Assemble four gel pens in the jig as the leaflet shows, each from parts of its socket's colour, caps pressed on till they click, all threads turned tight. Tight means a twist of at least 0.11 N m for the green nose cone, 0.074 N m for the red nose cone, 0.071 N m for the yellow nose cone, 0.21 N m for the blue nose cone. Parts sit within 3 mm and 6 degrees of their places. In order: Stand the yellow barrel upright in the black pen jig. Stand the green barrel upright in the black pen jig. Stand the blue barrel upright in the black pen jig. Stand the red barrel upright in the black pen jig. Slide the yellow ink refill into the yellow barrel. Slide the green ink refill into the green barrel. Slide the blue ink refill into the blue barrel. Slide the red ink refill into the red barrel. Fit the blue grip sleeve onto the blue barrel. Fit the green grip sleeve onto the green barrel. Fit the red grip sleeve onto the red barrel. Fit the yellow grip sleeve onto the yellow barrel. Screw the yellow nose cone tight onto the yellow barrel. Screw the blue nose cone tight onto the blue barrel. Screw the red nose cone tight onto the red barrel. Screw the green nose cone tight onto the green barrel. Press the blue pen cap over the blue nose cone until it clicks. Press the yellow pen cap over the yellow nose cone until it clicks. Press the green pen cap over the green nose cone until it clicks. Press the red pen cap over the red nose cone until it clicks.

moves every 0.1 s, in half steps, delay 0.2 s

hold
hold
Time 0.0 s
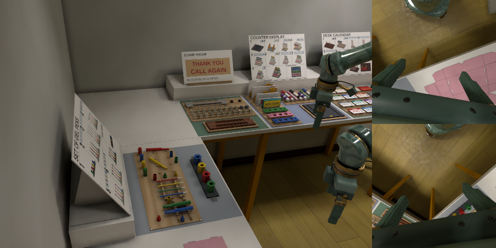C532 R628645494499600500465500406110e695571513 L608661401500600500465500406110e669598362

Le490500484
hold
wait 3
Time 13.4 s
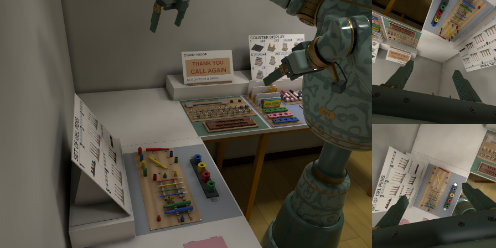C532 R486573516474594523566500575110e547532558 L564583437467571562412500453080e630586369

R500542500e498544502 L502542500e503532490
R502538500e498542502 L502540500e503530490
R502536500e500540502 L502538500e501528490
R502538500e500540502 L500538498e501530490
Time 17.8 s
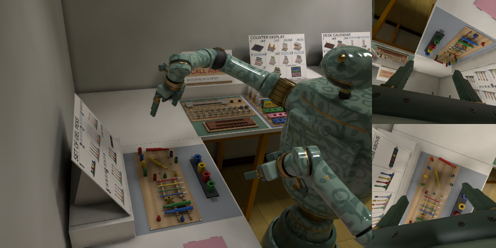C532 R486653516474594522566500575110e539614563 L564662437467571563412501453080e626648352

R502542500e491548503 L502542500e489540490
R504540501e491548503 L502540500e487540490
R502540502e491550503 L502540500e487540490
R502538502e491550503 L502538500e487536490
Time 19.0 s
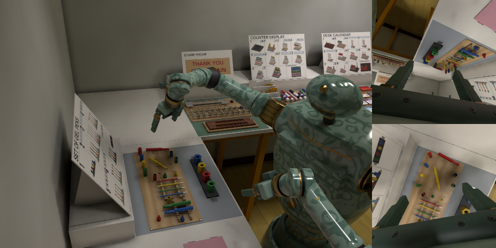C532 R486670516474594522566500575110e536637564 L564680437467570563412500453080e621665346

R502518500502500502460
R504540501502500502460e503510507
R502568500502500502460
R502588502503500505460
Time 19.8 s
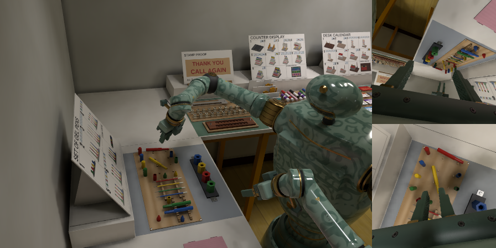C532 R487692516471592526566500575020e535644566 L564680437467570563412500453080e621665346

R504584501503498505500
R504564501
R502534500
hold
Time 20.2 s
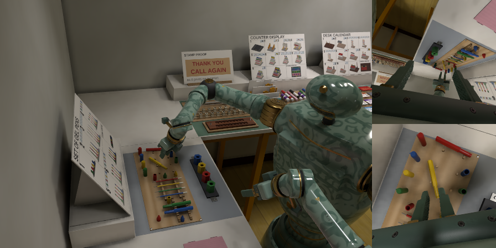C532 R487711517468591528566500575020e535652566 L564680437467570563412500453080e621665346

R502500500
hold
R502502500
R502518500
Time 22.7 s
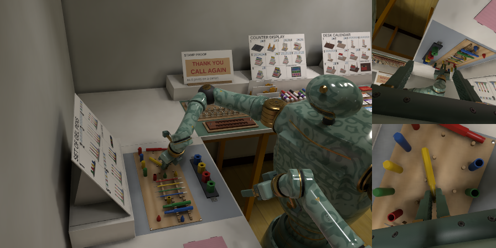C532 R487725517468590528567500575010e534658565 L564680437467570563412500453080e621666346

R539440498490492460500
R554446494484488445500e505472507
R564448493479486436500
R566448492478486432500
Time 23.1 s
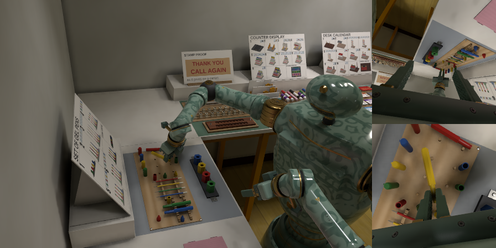C532 R492714516481595523563494577010e535653567 L564680437467570563412500453080e621666346

R568446492474486431500
R566444492470486433500
R566442492465488436500
R566438492463488436500
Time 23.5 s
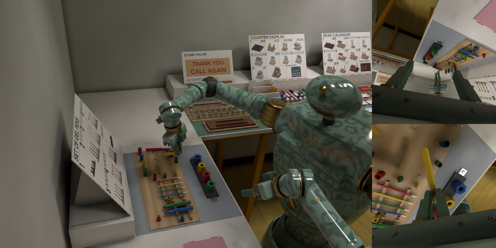C532 R505703515525597508548480585010e536649567 L564680437467570563412500453080e621666346

R564436491461490437500
R562438493461492439500
R557448494462494444500
R547464495465496452500
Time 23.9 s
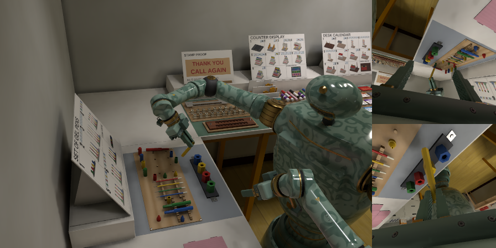C532 R518690513564576490532485594010e536649568 L564680437467570563412500453080e621666346

R533498497475500466500
R518532499487500480500
R508544499493500491500
R504538499
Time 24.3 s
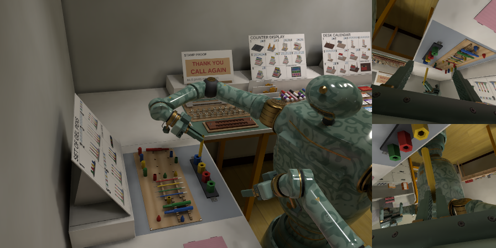C532 R528684512586546477526499596010e537652570 L564680437467570563412500453080e621666346

R502522500
hold
hold
hold
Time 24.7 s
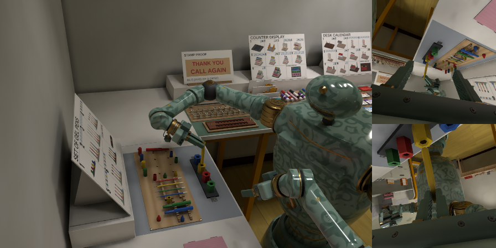C532 R529691512588542476526501597010e537655569 L564680437467570563412500453080e621666346

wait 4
R502502500502502500500
R502506500
R502512500500502502500
R502518500500502502500
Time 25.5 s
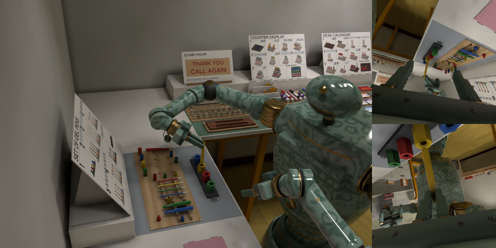C532 R529691512587542476527500596010e537655569 L564680437467570563412500453080e621666346

R504524501
R502530500
R500534500
R500538500
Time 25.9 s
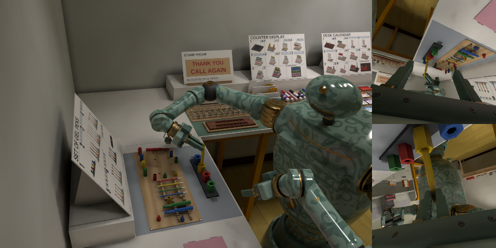C532 R529695512587543475528500596010e537656570 L564680437467570563412500453080e621666346

R502528500
R502516500
hold
R500502500
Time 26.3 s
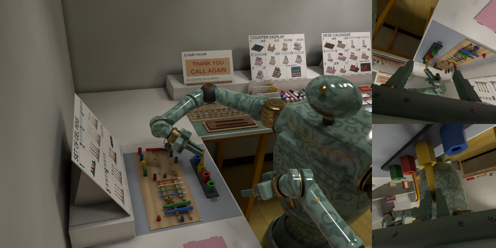C532 R529702512587543475528500596010e536658568 L564680437467570563412500453080e621666346

hold
hold
R502500500500500500510
hold
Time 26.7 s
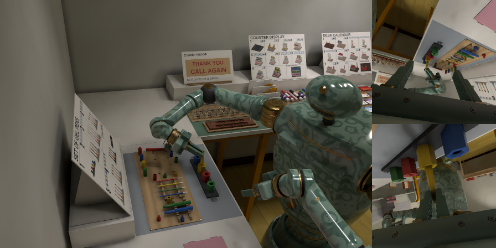C532 R529703512587543475528500596010e536658568 L564680437467570563412500453080e621666346

hold
hold
R500496500
R500482500
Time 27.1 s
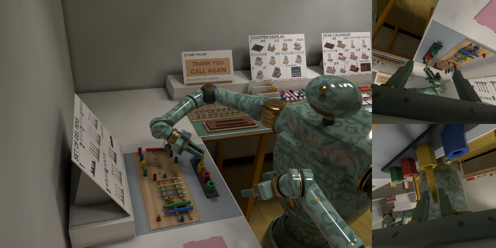C532 R529703512587543475528500596020e536658568 L564680437467570563412500453080e621666346

R500464500
R502444500e505478507
R500432498504502501497
R496438489514506500500 L502500500
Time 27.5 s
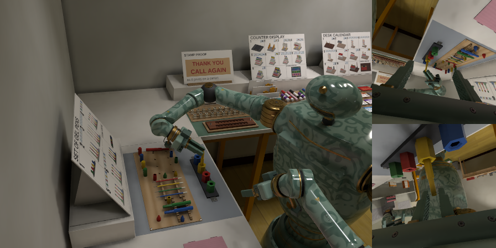C532 R529698512587543475528500596020e536657569 L564680437467570563412500453080e621666346

R489454480529512498500
R479476464547520499500
R471496451565528500500
R463518440579538502500
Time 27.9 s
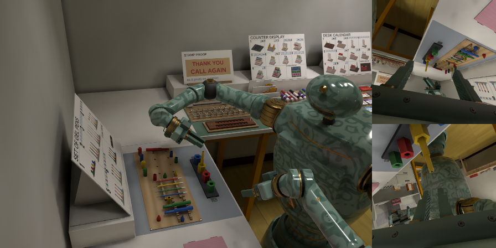C532 R527687509585547476534486593017e536653569 L564680437467570563412500453080e621666346

R458530433586546505500
R456534429590552507500
R458534429588556509500
R456534429585560513500
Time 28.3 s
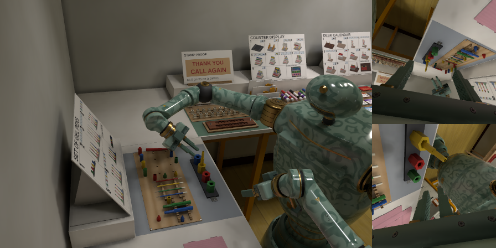C532 R519691496578561484557442558017e529651557 L564680437467570563412500453080e621666346

R456534431582564516500
R454534430578566520500
R454534430574570521500
R454534430571574523500
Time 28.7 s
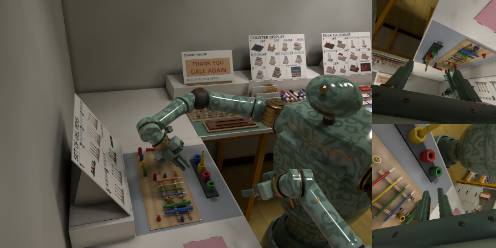C532 R510698481566575494574434487017e522651540 L564680437467570563412500453080e621666346

R454534430569576527500
R454534430564578530500
R456534433558576531500
R465538450543558525500
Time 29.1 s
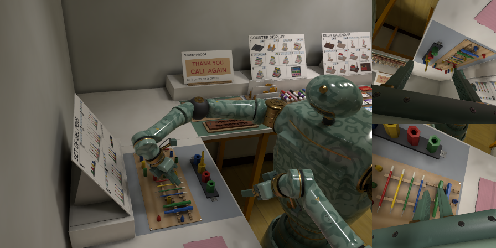C532 R500705466552585504557469424017e520651520 L564680437467570563412500453080e621666346

R478542468526538518500
R490530488511518510500
R496510497503506505500
hold
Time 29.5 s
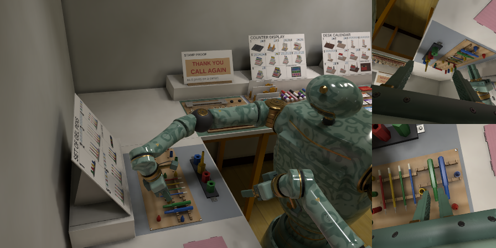C532 R494713457541590511527500404017e522655502 L564680437467570563412500453080e621666346

hold
R500518502
R500536502498500500500
R500546500
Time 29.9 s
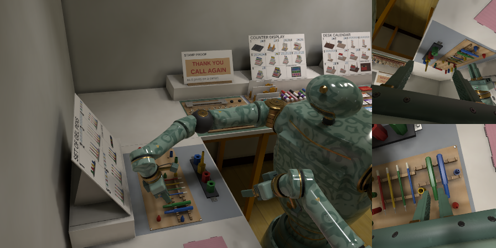C532 R494713457540591511526501403017e523655501 L564680437467570563412500453080e621666346

R500544500
R500532500
R500518502
R502508502
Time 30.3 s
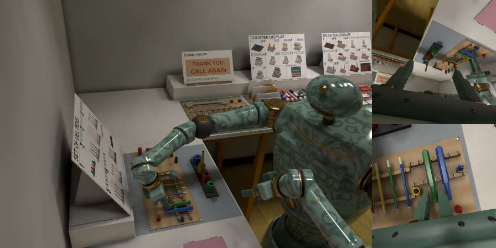C532 R493723457541591511526500403017e523660500 L564680437467570563412500453080e621666346

R502502500
hold
R500498500500500500491
hold
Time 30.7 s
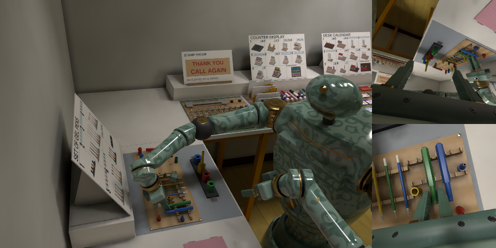C532 R493724457541591511526500403017e523662500 L564680437467570563412500453080e621666346

hold
hold
R502498500500500500497
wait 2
R502484500
R502468502500498500500
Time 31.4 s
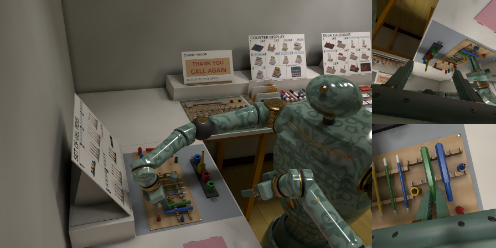C532 R493724457541591511526500403010e523662499 L564680437467570563412500453080e621666346

R507450505494490497500
R515442508485478492500
R532446517470458481500
R545456525457438475500
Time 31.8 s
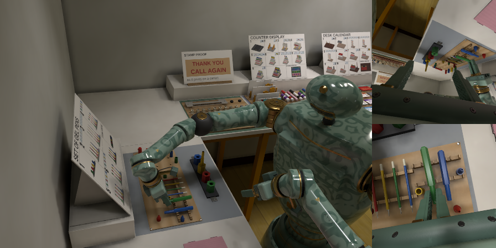C532 R494717457541590510530497405010e523658502 L564680437467570563412500453080e621666346

R554460530446428472500
R556462533439426473500
R556462533435428474500
R556462533431430475500
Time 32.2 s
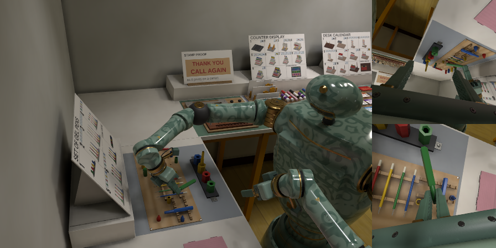C532 R503708462554584503564462433010e520654514 L564680437467570563412500453080e621666346

R556462531429432477500
R558462531426434481500
R556462531422438482500
R556462533420442484500
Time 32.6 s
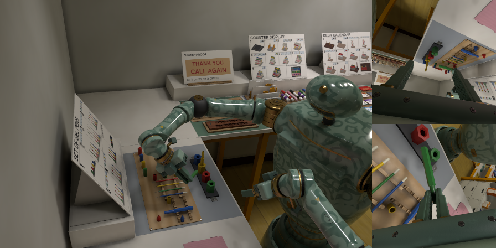C532 R515700469567574494574432497010e520654529 L564680437467570563412500453080e621666346

R554462532417446487500
R556460533413448489500
R554460530410452491500
R552464530412456493500e522510554
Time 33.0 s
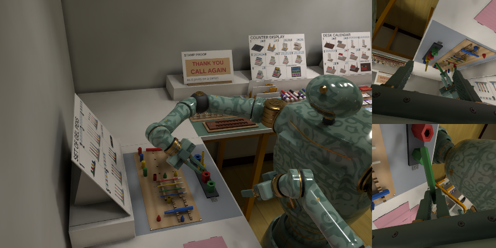C532 R526693476578560485555445563010e523657542 L564680437467570563412500453080e621666346

R544480527424466497500
R535498521440474497500
R520518513464486497500
R508530503
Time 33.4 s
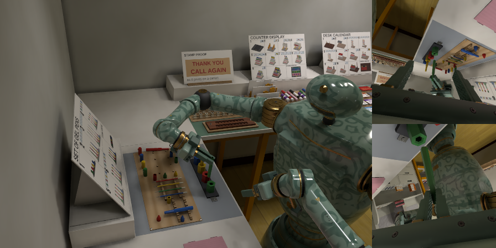C532 R536687482586546478530491595010e528659554 L564680437467570563412500453080e621666346

R502524500
hold
hold
hold
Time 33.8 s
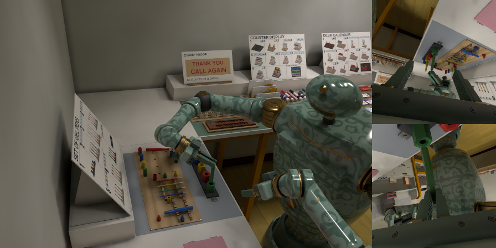C532 R538692483588542477525500597010e529662556 L564680437467570563412500453080e621666346

R500504500
R500512500
R502520500
R502526500
R502536500
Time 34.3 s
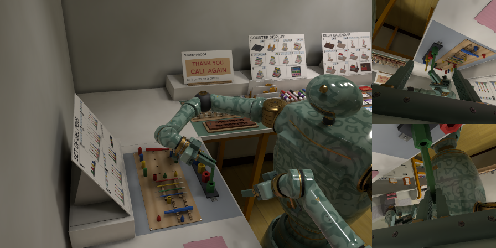C532 R538693483588542477526500597010e529663556 L564680437467570563412500453080e621666346

R500544500
R500538502
R500524502
R502510500
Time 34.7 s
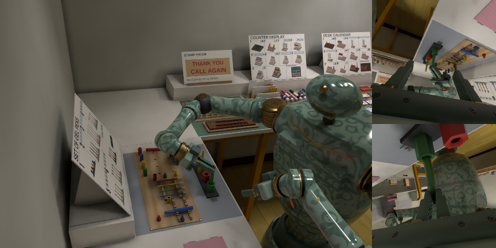C532 R538700483588542477526500597010e529665555 L564680437467570563412500453080e621666346

hold
hold
R500500500500500500510
hold
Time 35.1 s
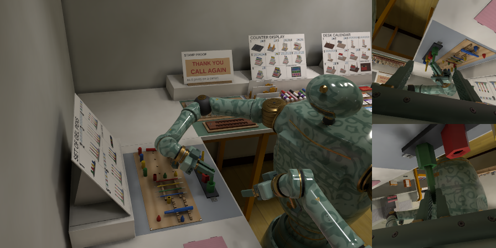C532 R538704483588542477526500597010e529667555 L564680437467570563412500453080e621666346

hold
hold
R502490500
R502474500
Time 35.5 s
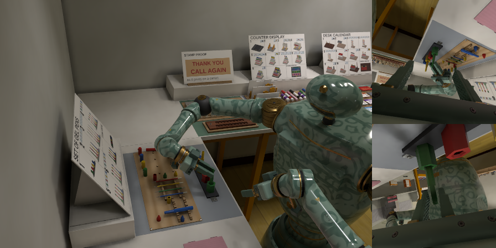C532 R538704483588542477526500597020e529667555 L564680437467570563412500453080e621666346

R502454500
R500436500502500500500
R496432497508502499500
R489442492520508499500
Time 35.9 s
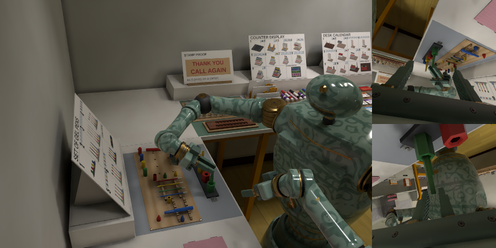C532 R538697483588542477526500597020e529665555 L564680437467570563412500453080e621666346

R480466483540516500500
R470488473558524503500
R461508466574532503500
R453524463584542507500
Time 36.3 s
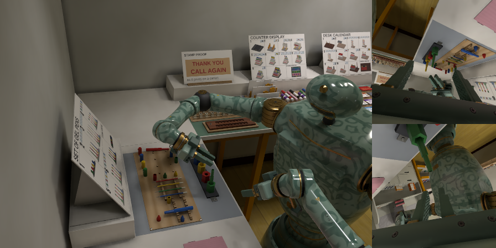C532 R535687480586547479534480592020e527660553 L564680437467570563412500453080e621666346

R449532460590548509500e479474436
R447534460589554511500
R448534458587558515500
R448532458582562516500
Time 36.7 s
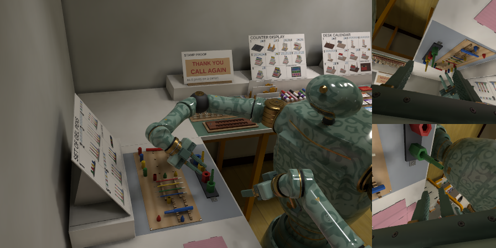C532 R525692472577562487559437550020e523656541 L564680437467570563412500453080e621666346

R445532459580564518500
R445534459578568522500
R446534457573572525500
R445534459569574529500
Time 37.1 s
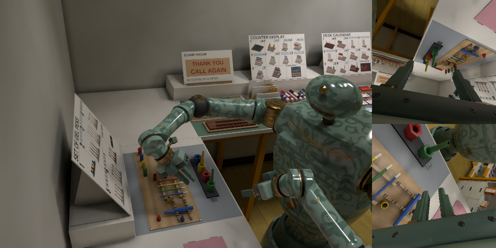C532 R513699463566575497573435479020e520652525 L564680437467570563412500453080e621666346

R443532459566578530500
R443532459562580532500
R453536465550568528500
R467542475533548521500
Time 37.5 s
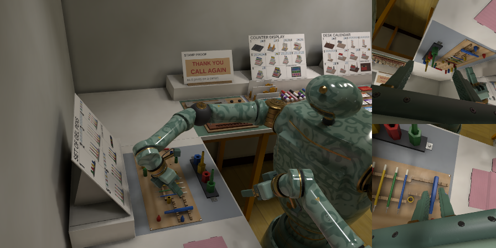C532 R501706455550586506552475419020e521651508 L564680437467570563412500453080e621666346

R482536487518528515500
R492520497
hold
hold
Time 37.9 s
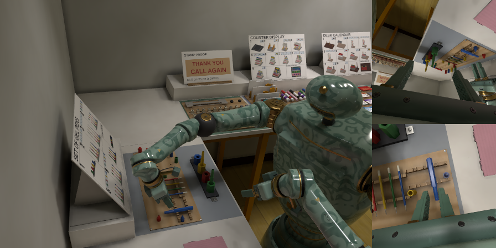C532 R495713450541591511525500403020e525655494 L564680437467570563412500453080e621666346

hold
R500500500500500500500
R500502500
R502518500
R502534500
